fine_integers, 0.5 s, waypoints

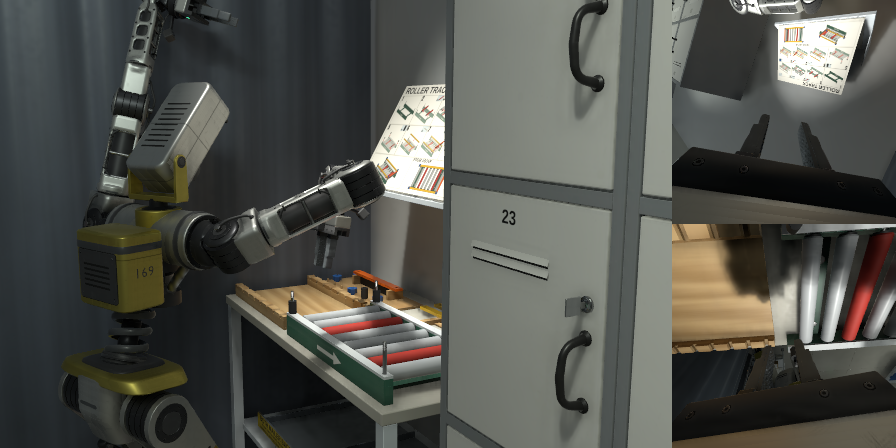R 374 -198 166, -20 6 -98, -27 -96 0, 29. L 312 44 757, 40 -87 -28, 88 45 -13, 41. Camera -979 -1347 551, 76 63 -16, 63 -77 -1
37387,-19813,16590,-30636,4194,3285,2896,31214,4364,75707,9366,17140,-8666,4067

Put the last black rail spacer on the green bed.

55381,-15818,9292,-31223,1079,-3659,2896,31175,4341,75723,9372,17137,-8662,4067
